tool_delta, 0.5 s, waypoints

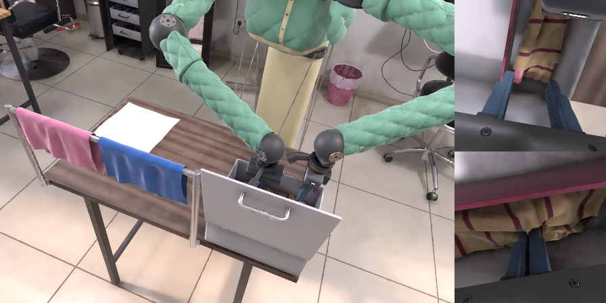R 198 849 722, 5 99 13, -96 1 29, 2. L 313 780 654, -10 99 4, 35 0 94, 40. Camera 1653, 7 69 72, 100 -10 0

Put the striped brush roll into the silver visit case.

R500500500500500500511 L500500500500500500500
